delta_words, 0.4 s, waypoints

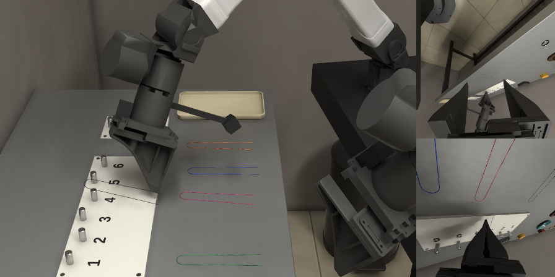R -92 588 813, -32 85 -42, 20 -37 -91, 0. L 168 511 565, -51 79 33, -66 -12 -74, 75. Camera 619, -1 53 85, 100 2 0

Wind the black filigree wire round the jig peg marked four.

R left 2 down 10 away 2 tipaway 1 cw 2 tipright 9
